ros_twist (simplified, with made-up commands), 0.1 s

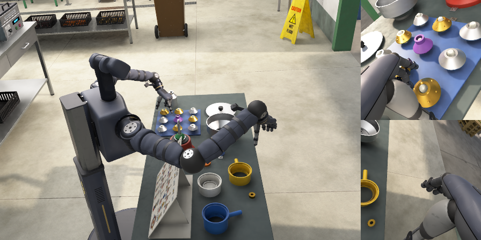R 537 -480 364, 0 0 -100, 87 50 0, 96, tips 15 -12 123, 21 106 124, 4 106 125, -13 107 122, -28 104 102. L 507 431 37, -23 -14 -96, -48 88 -1, 72, tips 15 12 123, 15 -106 124, 6 -44 74, -10 -40 66, -21 -39 60. Base. Camera -336 -1480 1336, 37 74 -55, 87 -49 -7

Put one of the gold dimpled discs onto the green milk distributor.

right_twist: {linear: {x: 0.000, y: 0.000, z: 0.000}, angular: {x: 0.00, y: 0.00, z: 0.00}}
right_gripper: {position: 0.096}
right_thumb: {thumb_x: 0.000, thumb_y: 0.000, thumb_z: 0.000}
right_index: {index_x: 0.000, index_y: 0.000, index_z: 0.000}
right_middle: {middle_x: 0.000, middle_y: 0.000, middle_z: 0.000}
right_ring: {ring_x: 0.000, ring_y: 0.000, ring_z: 0.000}
right_little: {little_x: 0.000, little_y: 0.000, little_z: 0.000}
left_twist: {linear: {x: 0.003, y: -0.003, z: -0.044}, angular: {x: 0.00, y: 0.00, z: 0.00}}
left_gripper: {position: 0.072}
left_thumb: {thumb_x: 0.000, thumb_y: 0.000, thumb_z: 0.000}
left_index: {index_x: 0.000, index_y: 0.000, index_z: 0.000}
left_middle: {middle_x: 0.000, middle_y: 0.000, middle_z: 0.000}
left_ring: {ring_x: 0.000, ring_y: 0.000, ring_z: 0.000}
left_little: {little_x: 0.000, little_y: 0.000, little_z: 0.000}
cmd_vel: {linear: {x: 0.000, y: 0.000}, angular: {z: 0.00}}
